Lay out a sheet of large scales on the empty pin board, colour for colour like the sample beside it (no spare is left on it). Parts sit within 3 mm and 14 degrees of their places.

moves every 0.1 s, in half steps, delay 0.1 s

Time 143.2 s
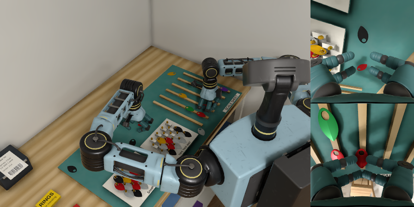C544 R554751503508600494559500581015t519483608i519515608m481506608r481494608e626694499 L471743467501600503403501525028t518522609i519478609m481478609r481522609e452683391

R440456436500498500500e442480502 L382498479498384501500
R420468413e416482500 L383500476498384501500
R410482401 L386498474498384501500e496504480
R405492394 L389500471501384502500e497500484
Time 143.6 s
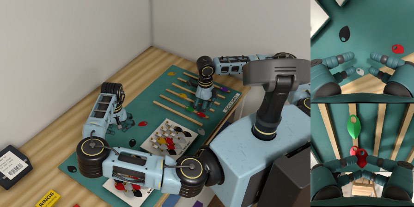C544 R546744495508600494559500581015t519484608i519515608m481506608r481494608e619691500 L453743464500600503407501462028t518522609i519478609m481478609r481522609e451683386

R402496394 L394500472501386502500e498496486
R405500394 L404506471500396503500e499500493
R407500398 L419510472500408503500e499504498
R415500407 L437518478500428503500e498512501
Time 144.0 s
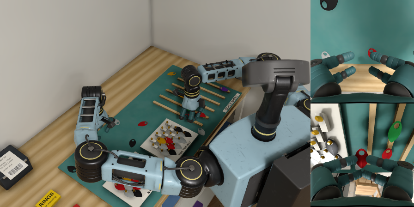C544 R531743479509599494559500581015t519484608i519515608m481506608r481494608e602690497 L435743460498600502446501416028t518522609i519478609m481478609r481522609e450683383

R426502416501498502500 L456524482500446503500e498514504
R440504433e430510465 L475522490501468502500e498512507
R456508448e448512470 L490518495e500508506
R474510467 L499510498e500506506
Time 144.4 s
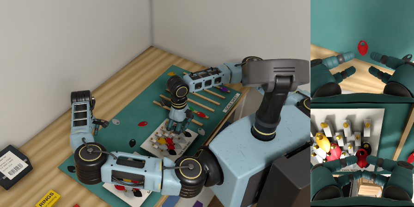C544 R519744465509599495558499582015t519484608i519515608m481506608r481494608e587690490 L426747456497600501478500402028t518522609i519478609m481478609r481522609e450685383

R489512483 Le500504506
R498510494498500501500 L504500499500500500500
hold
hold
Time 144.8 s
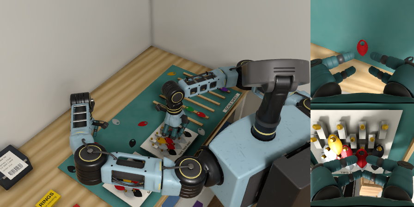C544 R515745461508600495558499582015t519484608i519515608m481506608r481494608e583691488 L426748456497600501481500402028t518522609i519478609m481478609r481522609e450685383

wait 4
R504500499
L504498499
hold
hold
R503498500
